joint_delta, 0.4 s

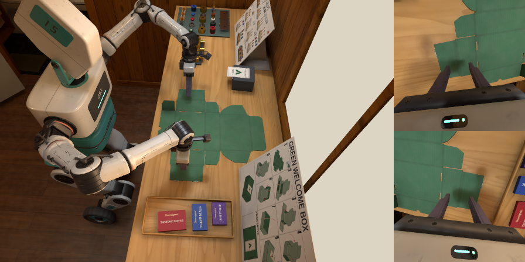R joints 121 34 -118 86 -56 77 38, 508 -163 66, -1 17 -99, 8 -98 -17, 60. L joints 122 49 -116 96 -63 80 45, 478 232 66, 1 -17 -98, 7 -98 17, 59. Torso joints 246. Base. Camera 595 -702 1029, -4 58 -81, 99 11 2

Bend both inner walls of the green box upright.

R467513465488445488471500 L478515454492443484467500
